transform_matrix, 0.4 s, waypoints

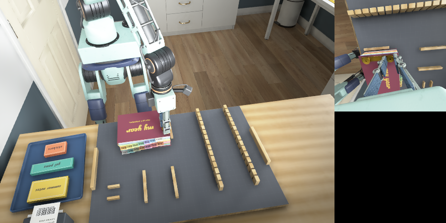R 476 205 102, 0 0 -100, 99 14 0, 24. Base. Camera 1020 153 745, -69 8 -72, 16 99 -5
matrix: -0.141 0.990 -0.004 0.476 0.990 0.141 0.001 0.205 0.002 -0.003 -1.000 0.102; gripper: 0.024
base: 0.000 0.000 0.000

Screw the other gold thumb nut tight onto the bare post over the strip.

matrix: 0.244 0.970 -0.003 0.475 0.970 -0.244 -0.006 0.204 -0.007 -0.001 -1.000 0.102; gripper: 0.014
